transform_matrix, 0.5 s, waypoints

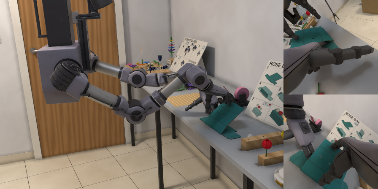R 708 -119 898, 13 15 -98, 91 38 17, 96, tips 15 -13 123, 26 105 124, 5 106 125, -11 40 67, -27 37 60. L 691 26 800, 7 14 -99, -21 97 12, 96, tips 111 -8 76, 30 -143 98, 5 -156 99, -11 -38 59, -27 -36 54. Base. Camera 321 -1599 1419, 2 96 -28, 100 -4 -6
right matrix: -0.400 0.908 0.125 0.708 0.912 0.382 0.151 -0.119 0.089 0.175 -0.981 0.898; gripper: 0.096; thumb: 0.015 -0.013 0.123; index: 0.026 0.105 0.124; middle: 0.005 0.106 0.125; ring: -0.011 0.040 0.067; little: -0.027 0.037 0.060
left matrix: -0.975 -0.210 0.069 0.691 -0.199 0.970 0.140 0.026 -0.096 0.123 -0.988 0.800; gripper: 0.096; thumb: 0.111 -0.008 0.076; index: 0.030 -0.143 0.098; middle: 0.005 -0.156 0.099; ring: -0.011 -0.038 0.059; little: -0.027 -0.036 0.054
base: 0.000 0.000 0.000

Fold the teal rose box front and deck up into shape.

right matrix: -0.297 0.955 0.010 0.728 0.955 0.297 0.001 -0.107 -0.002 0.010 -1.000 0.848; index: 0.026 0.106 0.124; middle: 0.005 0.108 0.125
left matrix: -0.976 -0.210 0.055 0.688 -0.198 0.965 0.169 0.029 -0.088 0.154 -0.984 0.795; thumb: 0.110 -0.008 0.076; index: 0.030 -0.142 0.097; middle: 0.005 -0.162 0.090; little: -0.026 -0.036 0.054
